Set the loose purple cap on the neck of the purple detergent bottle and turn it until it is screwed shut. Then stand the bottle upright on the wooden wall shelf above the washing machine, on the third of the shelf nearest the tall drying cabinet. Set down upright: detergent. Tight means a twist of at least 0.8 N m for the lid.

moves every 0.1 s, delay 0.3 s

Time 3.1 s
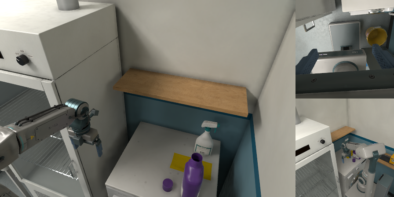C536 R433670386499600501594501467110e399596307

hold
R506504501500502500500
R516511501500506500500
R529519502500511500500
R539525503500514500500
R543529504500516500500
R545530504500516500496
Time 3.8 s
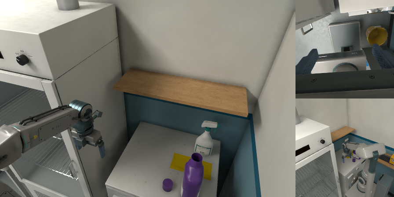C536 R438672386499600501592501461110e400596309

R546530503500517500500
R546530503500517499500
R545530504500517499500
R545530504500516499500
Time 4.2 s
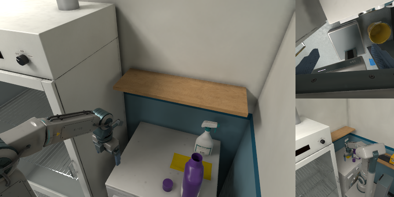C536 R456684388499600500581501441106e406595321

R545531504500517500500
R545531504500517500497
R545530504500517499500
R545530504500516499500
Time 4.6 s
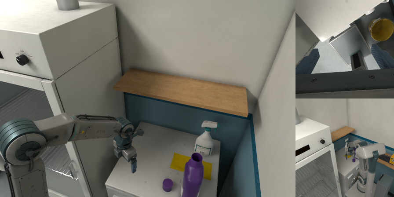C536 R475697390499600500564500423106e418596336

R545530503501516499500
R545531503501517499500
R545530504500517500500
R545530504500517500497
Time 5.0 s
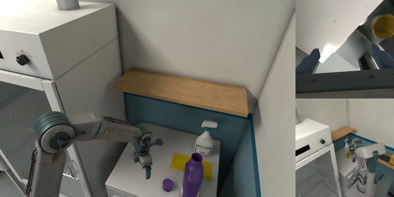C536 R494710392499600500544500410103e432603350

R544530504500516499500
R542529503500516499500
R535524503500513500500
R527518502500510500500
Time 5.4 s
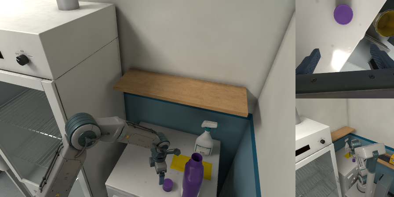C536 R513722394499600500520500402100e447613361

R516510501500506499500
hold
hold
hold
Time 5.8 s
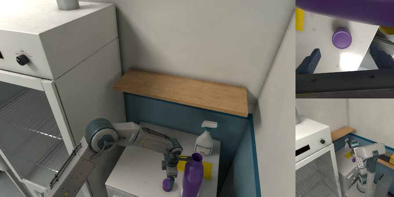C536 R527732395499600500503500400100e459625368

R500501500501500500495
R498510502
R496520503500500500492
R495530505
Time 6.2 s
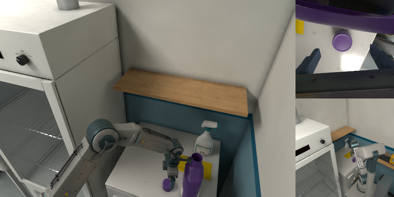C536 R527732395500600500502500400100e460626368

R495535505500500500493
R496537503
R498533501500500500496
R499527500
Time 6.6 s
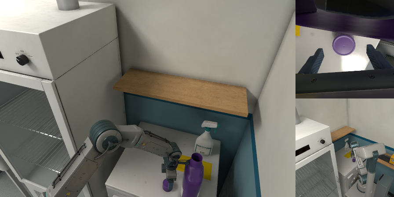C536 R526741397500600500502500400079e461629370

R500520500
R500511500
hold
hold
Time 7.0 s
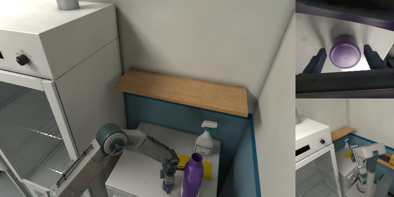C536 R525754397500600500502500400076e466636373

R500500500500500500460
R500500500500500500460
R500500500500500500460
R500500500500500500490
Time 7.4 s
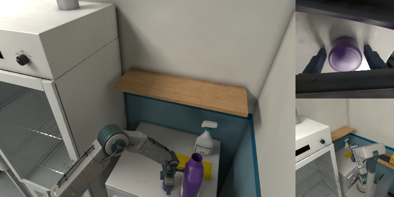C536 R525756397500600500502500400076e467638374

R500500500500500500490
R500500500500500500490
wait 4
R500497500
R500491500e500491499
R500484499e500483500
R500481500e501480500
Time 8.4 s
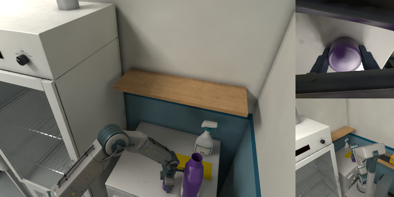C536 R525756397500600500502500400056e467638374

R500485500e501484500
R500492500
hold
hold
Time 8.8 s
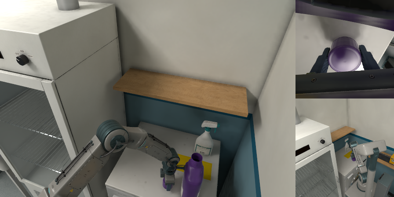C536 R525750397500600500502500400056e467632374

hold
hold
R499486501500495500500
R498471501500490500500
R496455501500484500500
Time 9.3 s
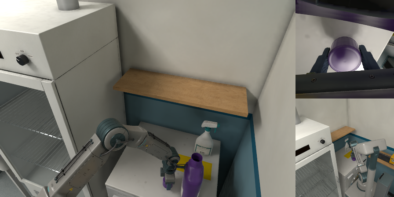C536 R525748397500600500502500400056e467630374

R496448501500479500500
R498446501500474500500
R500450501500472500500
R503457501500471501500
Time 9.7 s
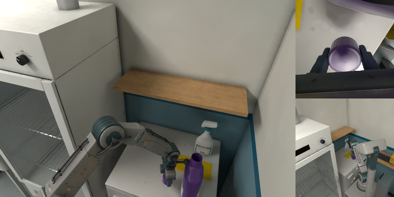C536 R524738398500600500515500401056e463624370

R504464500500470501500
R505469499500470500500
R505470499500470500500
R505470500500470500500
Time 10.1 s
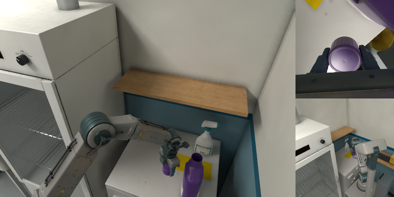C536 R524717398500600500552500415056e458614363

R506470499500470500500
R505470499500470500500
R505470499500470500500
R505470499500470500500
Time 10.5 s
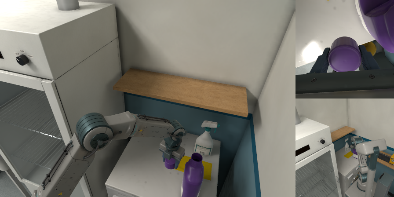C536 R526704397500600500584500445056e457610357

R505471499500470500500
R506472499500470500500
R506473499500470500500
R509478499500470500500
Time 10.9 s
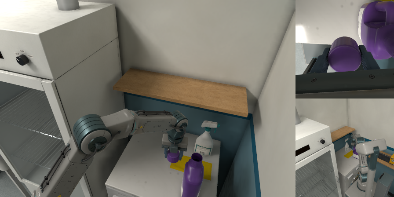C536 R528691397500600500599500486056e457608353

R511483498500470500500
R515489498500470501500
R517493498500470501500
R519498498501470500500
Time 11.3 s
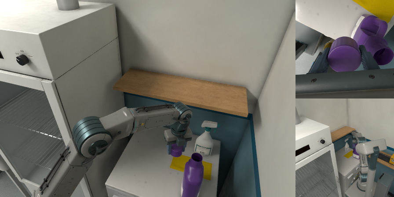C536 R531680397500600500596500530056e458608350

R520500497501470500500
R521501497500470500500
R521501497500471499500
R521502498500471499500
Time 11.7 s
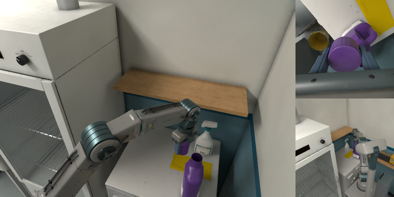C536 R537677396500600500574501567056e465612349

R519501497500472500500
R516501498500478500500
R511501499501484500500
R505500499
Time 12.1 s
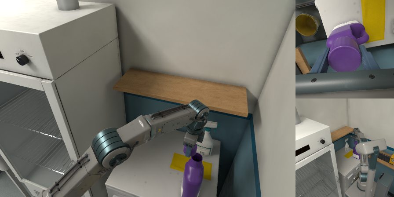C536 R546677395500600500539500592056e472619349

R501500499500497500500
hold
hold
R504506499
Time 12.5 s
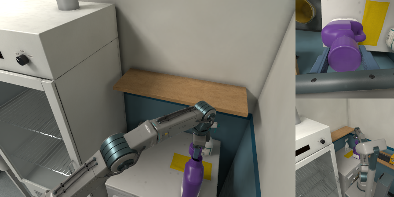C536 R551678394500600500515500599056e477624349

R508513498
R508517497
R505515498
R502508499
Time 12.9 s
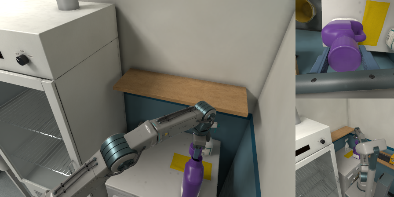C536 R552678394500600500515500599056e477625349

hold
hold
hold
R499500500
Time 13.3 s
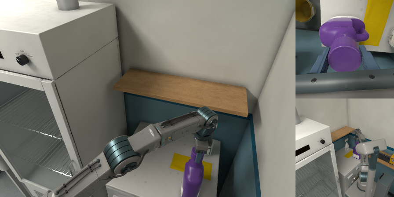C536 R554684393500600500515500599056e479627349

R500502500
R500504500
R500506500
R499506500
R499506500
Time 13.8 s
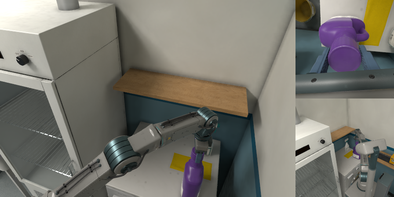C536 R554685393500600500515500599056e479627349

R500506500
R500506500
R500506500
R500505500
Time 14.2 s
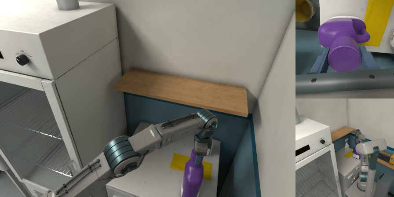C536 R554687393500600500515500599056e479627349

R500505500
R500506500
R499506500
R499506500
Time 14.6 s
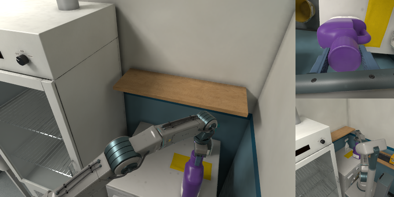C536 R554690393500600500515500599056e479628349

R500505500
R500506501
R500506501
R499506500
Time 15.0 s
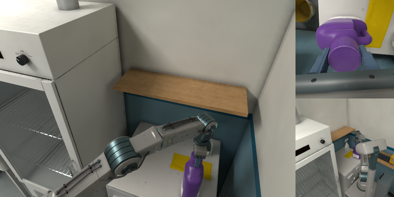C536 R554692393500600500515500599056e479628348

R499505500
R500508500
R500510500
R500500500
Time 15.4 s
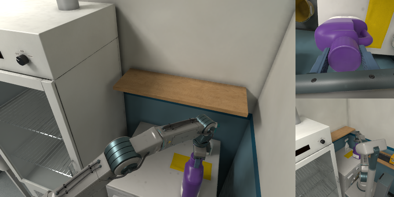C536 R554694393501600500515500599056e479628348

hold
hold
hold
hold
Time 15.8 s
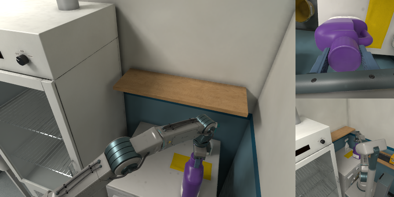C536 R554694393500600500515500599056e480628348

hold
R500501500499501501500
R500503500499511501500
R499506500499525501500
R499508500499538501500
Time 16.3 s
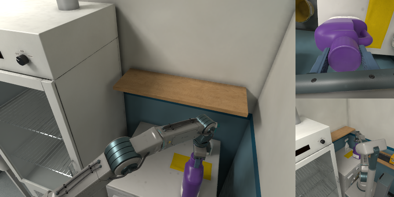C536 R554694393500600500515500599056e479628348

R499509500499545501500
R499510500499548501500
R499511500499549502500
R499511500499550502500
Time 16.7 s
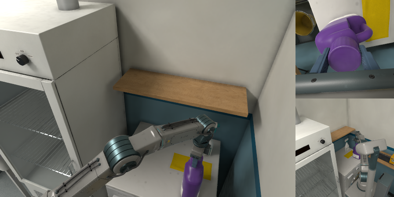C536 R554694393501600500552499585056e479627350

R499511500499550502500
R499511500499550502500
R499510500499549502500
R499510500500549502500
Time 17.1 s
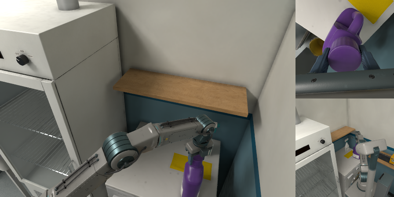C536 R554694393501600500595499532056e477627353

R499511500500550502500
R499511500500550502500
R499511500500549502500
R499510500500549502500
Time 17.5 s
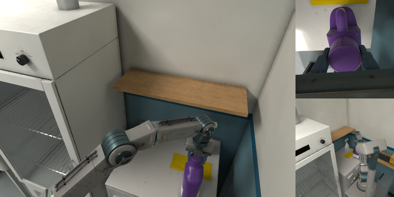C536 R554694393501600500593499463056e476627356

R499511500500550502500
R499511500500550501500
R499510500501550501500
R499511500501549501500
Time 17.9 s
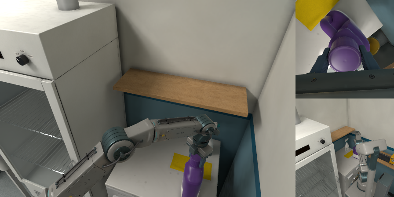C536 R554694393501600499547499412056e474628360

R499511500501549501500
R499510500501550501500
R499510500500550501500
R499510500500550500500
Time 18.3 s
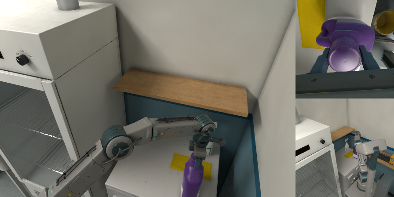C536 R554694393501600499478500402056e473628363

R499510500500550500500
R500510500500550500500
R500510500500549500500
R500510500500549500500
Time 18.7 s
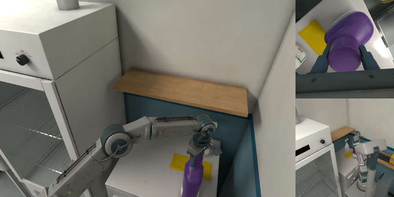C536 R554694393500600500420500440056e472629366

R501501501500500500500
hold
hold
hold
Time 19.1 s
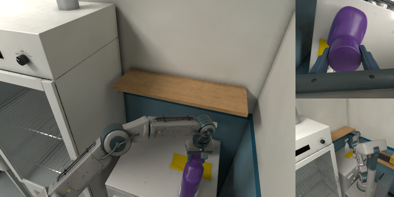C536 R554694393500600500400500500056e471631369

hold
R499499499
R499492499500499500500
R500486499500495500500
R500484499500485500500
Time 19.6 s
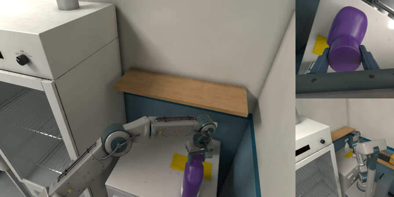C536 R555694394500600500402500480056e472631368

R499486499500473500500
R499491500501463500500
R499493500501457500500
R499493499501454500500
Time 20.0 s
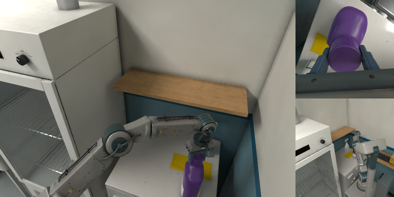C536 R555692394499600500405499470056e472630367

R498493498500453500500
R498493499500453500500
R499494500501452500500
R499494500501452500500
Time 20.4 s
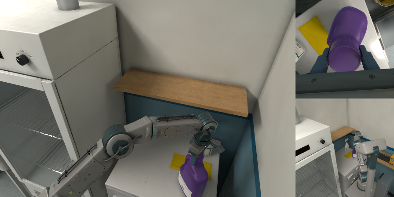C536 R555692394499600500438500421056e473629364

R499494499501452500500
R498494499500453500500
R499494499500453500500
R499494499501452500500
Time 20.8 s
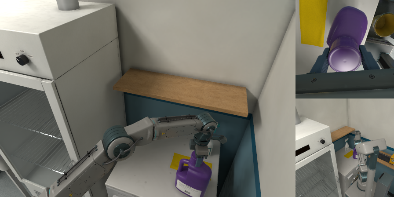C536 R555692394500600500503500400056e474628361

R498494499501452500500
R498494499501455500500
R498494499500459500500
R499497499500467500500
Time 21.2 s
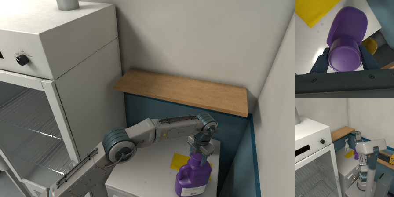C536 R555692393500600499567500425056e475628358

R499500499500476500500
R498505499500487500500
R498507500
R498499500
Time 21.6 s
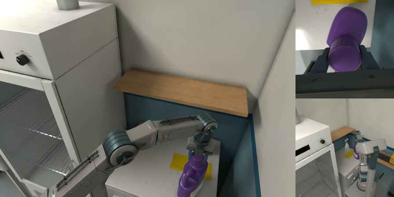C536 R555692393500600500597500475056e476627356

R499504500500500500527
hold
hold
hold
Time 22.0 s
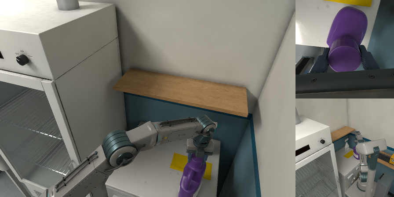C536 R555694393501600500599499487056e476627355

hold
hold
R500498500500512500503
R500496501500525500508
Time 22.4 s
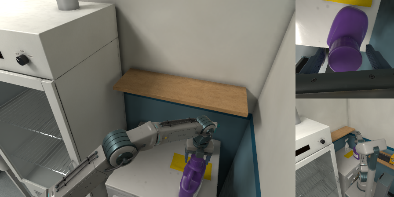C536 R555695393501600500599499487083e476627355

R500493501500537501500
R500492500500544500503
R501493501503545497500
R501493501506541492500
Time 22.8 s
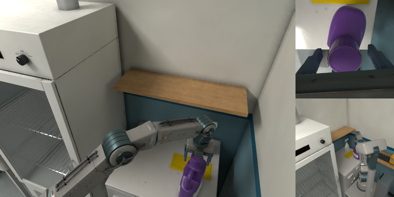C536 R555695393501600500595499470091e476627356

R502494501509530485500
R504496502511519480500
R504497503512513476500
R505496502512511475500
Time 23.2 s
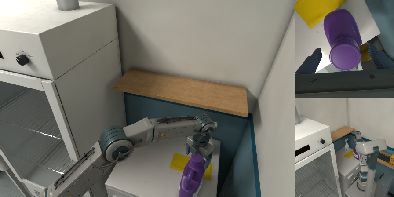C536 R555692394506600503560499420094e472623358

R504496502512508474500
R504497502511506473497
R504497502511503472500
R504497502510501472500
